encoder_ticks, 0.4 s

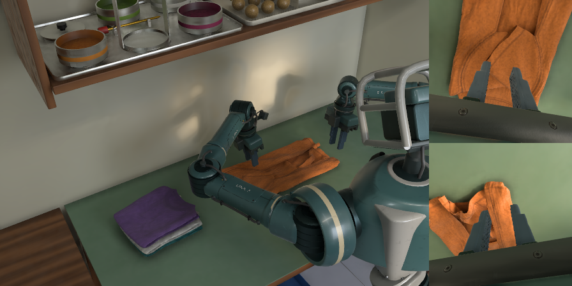R joints 95 38 -97 86 -78 84 -50, 508 -165 90, -7 13 -99, -99 -14 5, 29. L joints 86 32 -83 79 -88 86 -36, 549 136 91, 3 -18 -98, -99 -13 -1, 29. Torso joints 315. Base. Camera -565 680 1075, 75 -28 -59, -38 -93 -4
3131,2475,950,3029,1161,3004,1475,29,3029,2414,1105,2950,1042,3023,1642,29,315,0,0,2048

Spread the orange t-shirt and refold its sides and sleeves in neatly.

3125,2475,948,3029,1156,2998,1474,29,3025,2416,1103,2954,1039,3018,1644,29,315,0,0,2048
